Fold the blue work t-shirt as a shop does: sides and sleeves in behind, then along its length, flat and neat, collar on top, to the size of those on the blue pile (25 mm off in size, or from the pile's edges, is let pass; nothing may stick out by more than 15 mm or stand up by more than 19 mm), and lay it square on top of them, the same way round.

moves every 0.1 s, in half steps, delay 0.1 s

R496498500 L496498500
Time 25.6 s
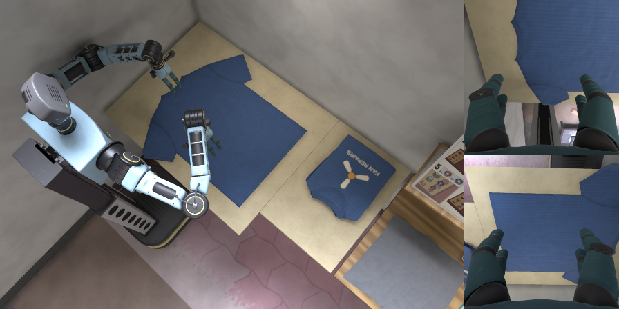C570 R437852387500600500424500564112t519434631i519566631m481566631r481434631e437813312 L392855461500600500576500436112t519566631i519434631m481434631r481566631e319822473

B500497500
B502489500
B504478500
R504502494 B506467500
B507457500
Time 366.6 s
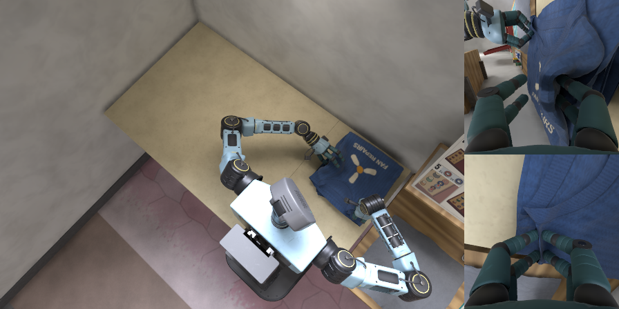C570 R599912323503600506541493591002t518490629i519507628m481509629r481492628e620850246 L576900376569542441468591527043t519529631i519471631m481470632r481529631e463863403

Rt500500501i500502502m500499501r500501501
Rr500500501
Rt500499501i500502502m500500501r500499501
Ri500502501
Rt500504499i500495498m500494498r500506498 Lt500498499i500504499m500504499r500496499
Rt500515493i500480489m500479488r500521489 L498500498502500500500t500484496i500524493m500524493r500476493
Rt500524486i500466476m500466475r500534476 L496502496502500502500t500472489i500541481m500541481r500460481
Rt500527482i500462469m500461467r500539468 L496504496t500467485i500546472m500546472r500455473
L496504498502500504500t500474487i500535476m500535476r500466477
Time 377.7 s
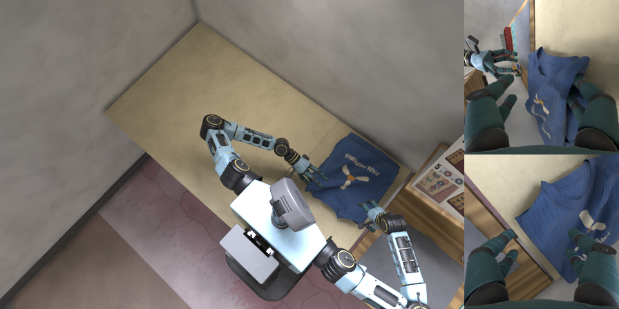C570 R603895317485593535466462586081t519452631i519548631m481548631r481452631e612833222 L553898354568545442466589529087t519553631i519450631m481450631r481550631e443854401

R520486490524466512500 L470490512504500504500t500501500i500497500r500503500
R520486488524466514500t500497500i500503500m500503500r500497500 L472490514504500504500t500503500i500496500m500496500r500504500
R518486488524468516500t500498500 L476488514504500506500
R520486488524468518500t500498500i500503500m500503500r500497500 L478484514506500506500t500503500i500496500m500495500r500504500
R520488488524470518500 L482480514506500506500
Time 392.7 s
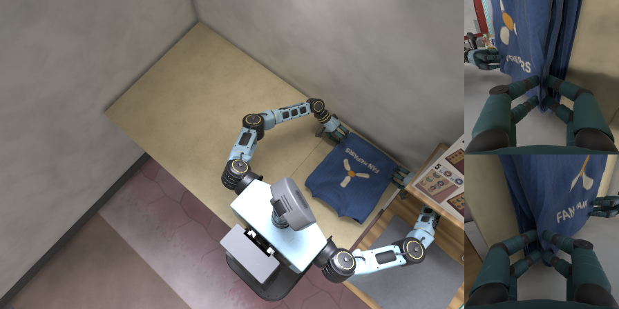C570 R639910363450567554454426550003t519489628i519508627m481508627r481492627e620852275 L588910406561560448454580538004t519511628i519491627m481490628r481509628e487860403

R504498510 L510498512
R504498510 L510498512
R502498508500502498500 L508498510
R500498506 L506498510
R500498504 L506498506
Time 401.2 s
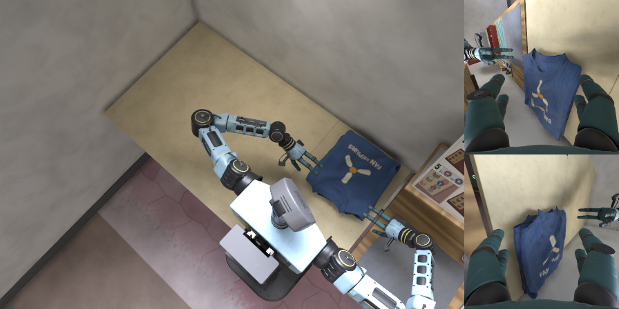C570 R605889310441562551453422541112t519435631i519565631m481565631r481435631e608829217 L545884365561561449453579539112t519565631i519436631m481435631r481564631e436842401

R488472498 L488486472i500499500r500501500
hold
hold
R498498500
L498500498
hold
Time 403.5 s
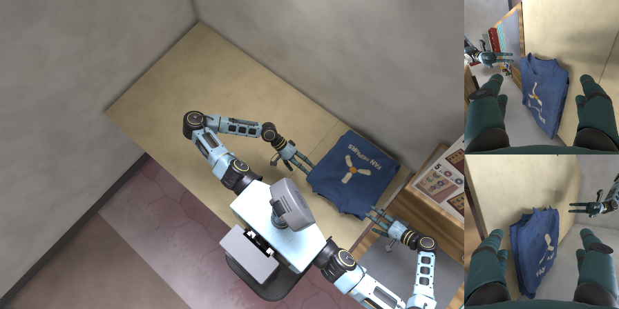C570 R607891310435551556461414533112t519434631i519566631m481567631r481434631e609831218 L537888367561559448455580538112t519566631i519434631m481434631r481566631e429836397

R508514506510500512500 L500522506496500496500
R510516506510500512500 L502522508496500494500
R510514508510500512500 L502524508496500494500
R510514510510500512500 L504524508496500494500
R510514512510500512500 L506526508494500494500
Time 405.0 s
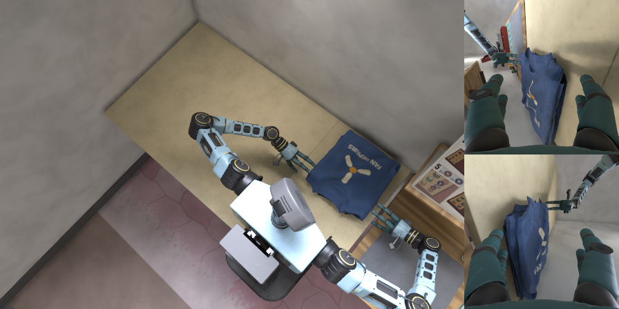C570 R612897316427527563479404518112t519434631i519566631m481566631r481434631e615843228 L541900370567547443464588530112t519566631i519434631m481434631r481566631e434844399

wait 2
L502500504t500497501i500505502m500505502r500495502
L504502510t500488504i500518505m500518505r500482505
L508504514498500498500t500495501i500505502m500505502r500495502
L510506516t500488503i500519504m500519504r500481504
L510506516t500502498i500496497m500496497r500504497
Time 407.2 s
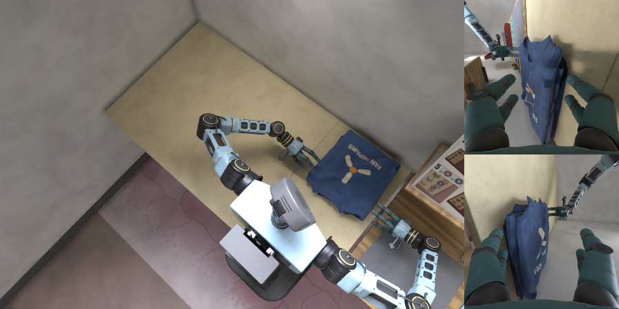C570 R613897316427527563479404518112t519434631i519566631m481566631r481434631e615843228 L549904377569542441468591527076t519545631i519453631m481453631r481547631e441852401

L510506500t500495500i500505500m500505500r500495500
L510506500498500496500t500495500i500505500m500505500r500495500
L510506498t500496500i500505500m500505500r500495500
L512506496498500496500t500495500i500505500m500505500r500495500
L514506492498500496500i500505500m500505500r500495500
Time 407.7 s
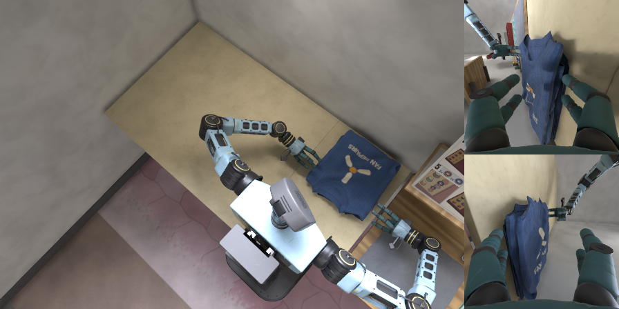C570 R613897316427527563479404518112t519434631i519566631m481566631r481434631e615843228 L551905377570540440470592526062t519538631i519460631m481460631r481541631e443854401

L514506490t500497500i500505500m500505500r500495500
L512506490498498498500t500496499i500507499m500507499r500493499
L512504488t500487498i500519497m500519497r500481497
L512502488t500495499i500507499m500507499r500493499
L512500488500500500500t500502501i500499501m500499501r500501501
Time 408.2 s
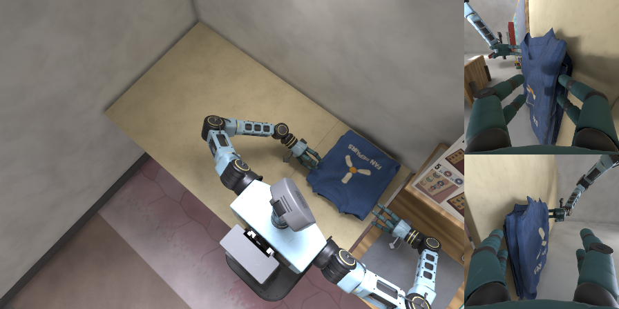C570 R613897316427527563479404518112t519434631i519566631m481566631r481434631e615843228 L554907376571538440471593524045t519531630i519469631m481469631r481531631e445857401

L512498488
L512498488t500504501i500494501m500494501
L510498488
L510498488i500499500m500499500r500501500
L510496488
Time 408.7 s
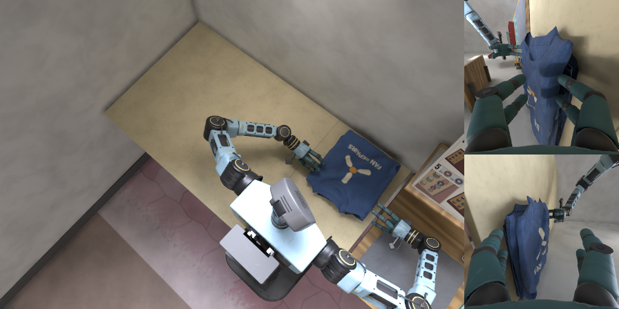C570 R613897316427527563479404518112t519434631i519566631m481566631r481434631e615843228 L557907373571538440471593525047t519532631i519469631m481468631r481531631e447858401

L512496488502500502500
L512494488
L512494488502500502500t500499500
L512494488502500502500r500499500
L510496490502500504500
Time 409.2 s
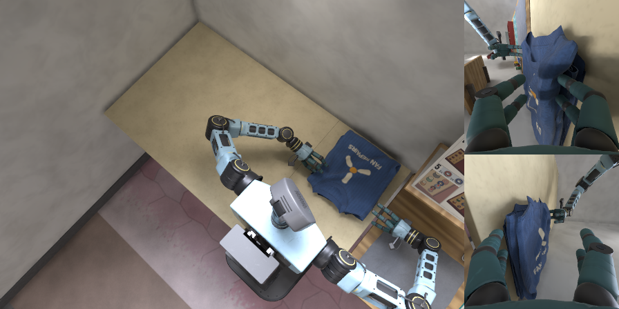C570 R613897316427527563479404518112t519434631i519566631m481566631r481434631e615843228 L559906371570539440470592525047t519532631i519468631m481468631r481532631e449858402

L508496492
L504496496502500502500
hold
L498498498
hold
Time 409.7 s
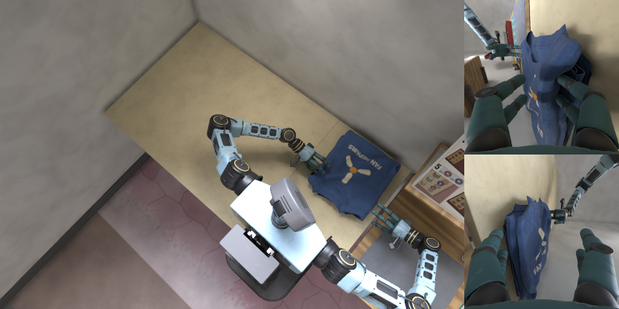C570 R613897316427527563479404518112t519434631i519566631m481566631r481434631e615843228 L561905370569541441469591526047t519531631i519468631m481468631r481531631e450858403

hold
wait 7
L502500496502500502500
L504500494
L508500492504500504500
L508502492504500504500
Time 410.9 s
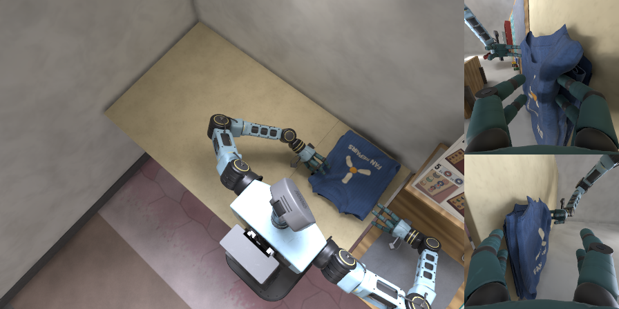C570 R613897316427527563479404518112t519434631i519566631m481566631r481434631e615843228 L561906369569542441468591527047t519531631i519468631m481468631r481531631e451858403

L508502492506500506500e518488510
L508502492
L506500492504500506500
L504500494504500504500
L504500494504500504500
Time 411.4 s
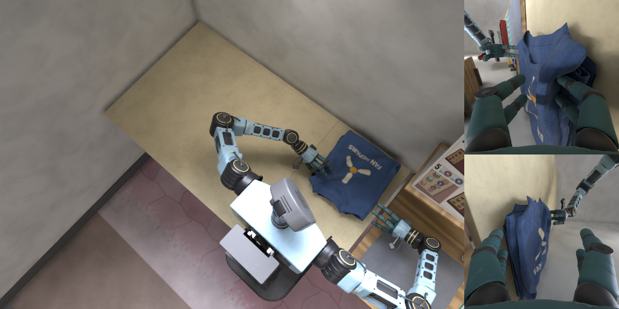C570 R613897316427527563479404518112t519434631i519566631m481566631r481434631e615843228 L563906368567546442465589530047t519531631i519468631m481468631r481531631e453856404

L504500496504500504500i500501500m500501500
L502500496
L500500498502500502500r500499500
L498502498502500502500t500490498i500515497m500515497r500484497
L498502498502500502500t500479494i500530490m500530490r500469489
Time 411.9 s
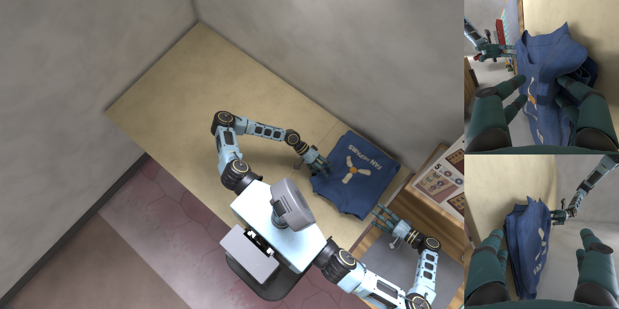C570 R613897316427527563479404518112t519434631i519566631m481566631r481434631e615843228 L564906367566549443463587532046t519531631i519469631m481469631r481531631e455855405

L498504500502500502500t500469487i500544478m500544478r500456477
L496506500502500502500t500470486i500541475m500541475r500459474
L496508502502500502500t500482493i500523487m500526486r500474485
L494508502502500502500t500487496i500517493m500520491r500479490
L494508502502500502500i500517492
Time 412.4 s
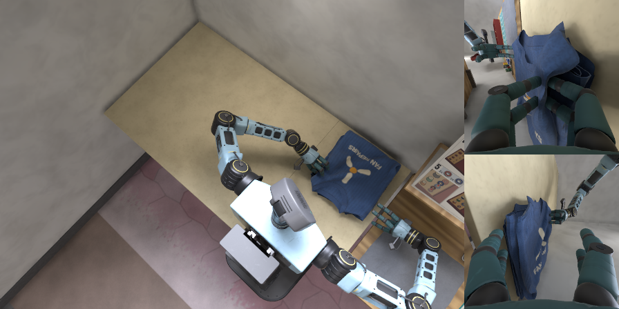C570 R613897316427527563479404518112t519434631i519566631m481566631r481434631e615843228 L564908367566551444461586533003t519512626i519493625m481491626r481509626e455855405

L494508502502500502500t500483493i500523487m500525486r500473485
L494508504t500477487i500530479m500532477r500467476
L494508504502500502500t500476486i500531477m500534475r500465474
L494508504t500475485i500532476m500535474
L494508502r500465473
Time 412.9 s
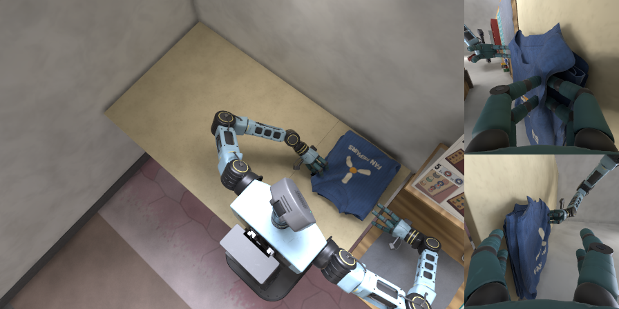C570 R613897316427527563479404518112t519434631i519566631m481566631r481434631e615843228 L563909368565552445460585534002t519511628i519493626m481491627r481509628e455855405

L494508502t499475486
L494506502
L496504502
L496504502r500464473
Lt500475485i500533476
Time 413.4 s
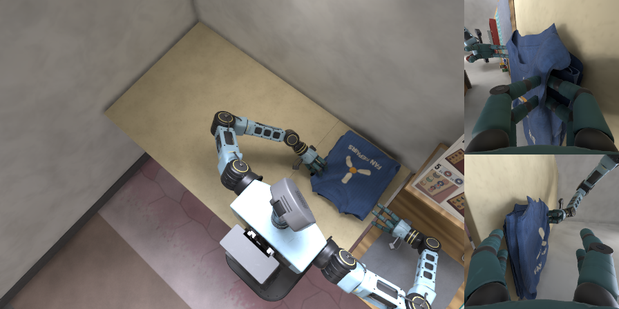C570 R613897316427527563479404518112t519434631i519566631m481566631r481434631e615843228 L562911369565553445460585534002t519511628i519493626m481491627r481509628e455855405

hold
hold
Li500533475
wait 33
L498500498
L500502496
L500504496
L500504494
L500502494
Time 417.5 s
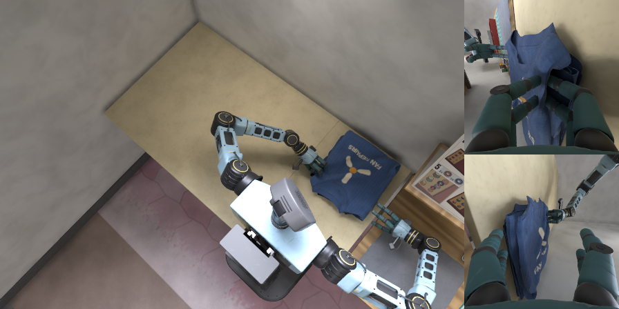C570 R613897316427527563479404518112t519434631i519566631m481566631r481434631e615843228 L562912369565552445460585534002t519511628i519493627m481491628r481509628e455856405

L502500494
L502500494
L504500494
L504500494
L504500492
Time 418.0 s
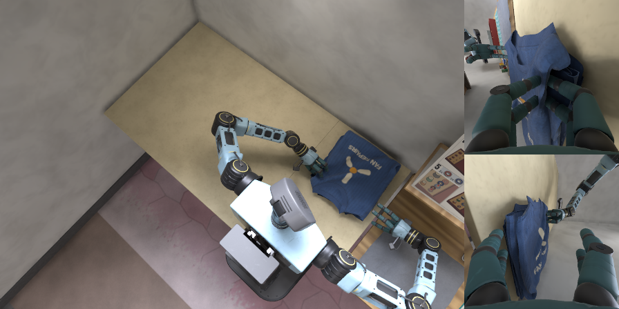C570 R613897316427527563479404518112t519434631i519566631m481566631r481434631e615843228 L563912368565553445460585534002t519511628i519493627m481491628r481509628e456856405

L504500492
L506498490
L506498490
L506498488
L506500488
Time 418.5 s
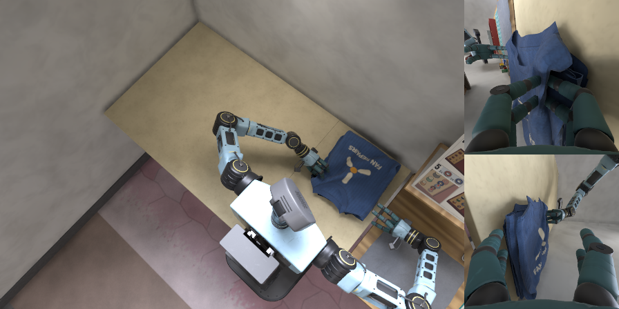C570 R613897316427527563479404518112t519434631i519566631m481566631r481434631e615843228 L564912366565553445460585534002t519511628i519493627m481491628r481509628e457857405

L508500488
L508500490
L510500490502500500500
L510500488
L512498486
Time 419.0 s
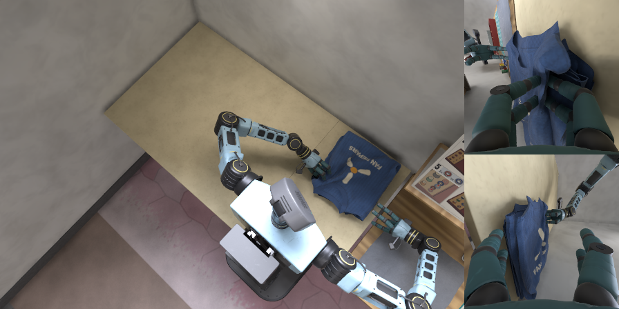C570 R613897316427527563479404518112t519434631i519566631m481566631r481434631e615843228 L566912364565553445460585534002t519511628i519493627m481491628r481509628e459857405

L510500486500500500500
L510500486
L508500490
hold
hold
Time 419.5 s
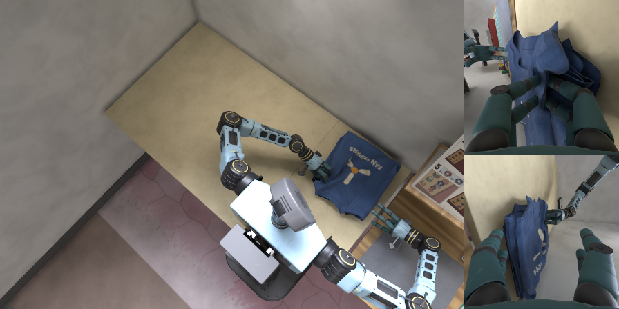C570 R613897316427527563479404518112t519434631i519566631m481566631r481434631e615843228 L568912362565553445460585534002t519511628i519493627m481491628r481509628e461857406

hold
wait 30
L498490498e502492504
L498480498498500498500e498490504
L498474498496500496500e496490504
L498472498
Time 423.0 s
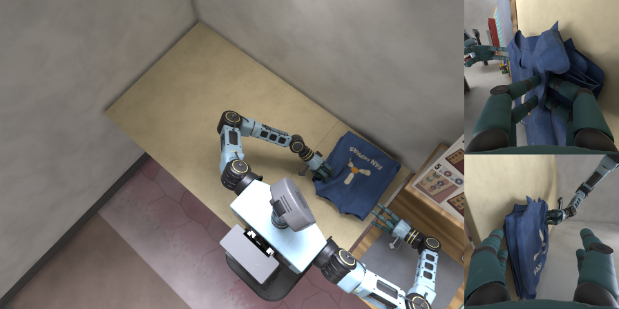C570 R613897316427527563479404518112t519434631i519566631m481566631r481434631e615843228 L568911362565553445460585534002t519511628i519493627m481491628r481509628e462857406

L498474500496500496500
L496478500496500494500
L496484502
L494488502496500494500
L492492504
